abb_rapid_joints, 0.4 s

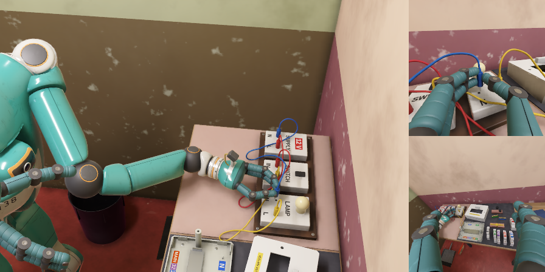R joints 71 73 1 124 79 -75 131, 500 -187 452, 78 53 -34, 50 -85 -17, 126, tips 0 -75 146, 12 74 147, -12 74 147. L joints 82 -21 102 92 37 -59 -19, 693 312 79, 100 0 -2, 0 -99 -11, 5, tips 0 17 145, 12 -4 146, -12 -5 147. Torso joints 445. Base. Camera 867 -481 998, -31 66 -68, 91 42 0
T_ROB_R: MoveAbsJ [70.8,72.5,1.0,124.3,79.1,-74.9,130.7], vmax, fine, tool0;
T_ROB_R: g_MoveTo 126.1;
T_ROB_R: Set_thumb [0.0,-74.9,145.6];
T_ROB_R: Set_index [11.5,73.6,146.7];
T_ROB_R: Set_middle [-11.5,73.6,146.7];
T_ROB_L: MoveAbsJ [82.0,-21.3,101.7,91.7,37.3,-58.6,-19.4], vmax, fine, tool0;
T_ROB_L: g_MoveTo 4.7;
T_ROB_L: Set_thumb [0.0,17.2,145.3];
T_ROB_L: Set_index [11.5,-4.0,146.4];
T_ROB_L: Set_middle [-11.5,-5.3,147.0];
Set_torso [445.3];
Set_base [0.0,0.0,0.0];

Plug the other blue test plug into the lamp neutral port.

T_ROB_L: MoveAbsJ [81.4,-21.0,101.5,90.6,37.9,-58.3,-20.4], vmax, fine, tool0;
T_ROB_L: g_MoveTo 0.0;
T_ROB_L: Set_thumb [0.0,6.9,141.3];
T_ROB_L: Set_index [11.5,3.2,143.3];
T_ROB_L: Set_middle [-11.5,3.7,143.0];
Set_base [-0.2,0.2,0.0];
